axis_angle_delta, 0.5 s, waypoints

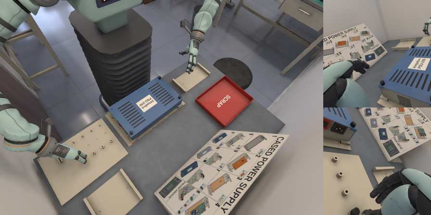R 430 -459 67, 6 4 -100, 86 50 7, 22, tips 13 23 105, 18 57 105, 3 57 105. L 378 122 153, -12 -49 -86, -84 52 -18, 81, tips 13 31 88, 18 -110 90, 3 -111 91. Base. Camera 699 -352 731, -31 37 -88, 65 75 8

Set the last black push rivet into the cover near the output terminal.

right position: 0.1 0.1 -4.4; rotation: 0.14 -0.99 0.01 0.4; gripper: 2.2; thumb: 0.0 0.0 0.0; index: 0.0 0.0 0.0; middle: 0.0 0.0 0.1
left position: 0.0 0.0 0.0; thumb: 0.0 0.0 0.0; index: 0.0 0.0 0.0; middle: 0.0 0.0 0.0
base: 0.0 0.0 0.0
